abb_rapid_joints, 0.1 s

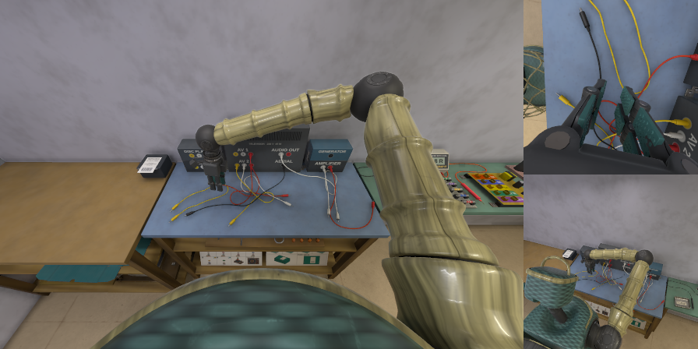R joints 105 11 71 104 -79 -68 8, 619 185 121, 1 6 -100, 99 -15 0, 26. Torso joints 582. Base. Head 0 46. Camera 131 0 682, 70 0 -72, 0 -100 0
MoveAbsJ [104.8,10.8,71.1,104.0,-79.4,-67.8,7.6], vmax, fine, tool0;
g_MoveTo 26.1;
Set_torso [582.1];
Set_base [0.0,0.0,0.0];
Set_head [-0.2,45.9];

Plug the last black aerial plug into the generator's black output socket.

MoveAbsJ [102.4,5.1,71.7,101.5,-80.4,-67.8,-3.5], vmax, fine, tool0;
Set_base [0.1,0.0,0.0];
